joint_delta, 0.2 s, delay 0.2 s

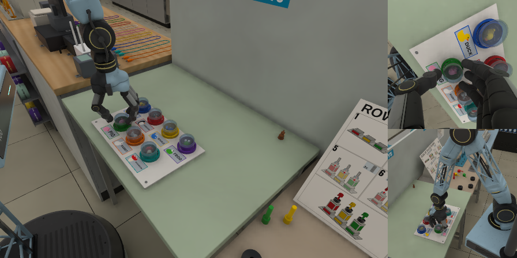R joints -25 27 -8 142 15 10 17, 443 115 57, 3 -1 -100, 97 -24 3, 53, tips 0 -37 176, 30 28 177, 0 39 180, -30 27 177. Torso joints 531. Base. Camera 381 -567 548, 35 67 -65, 90 -44 2

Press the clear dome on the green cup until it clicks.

R500500500500500500500521t500488500i500518501m500509499r500519501 B500500500
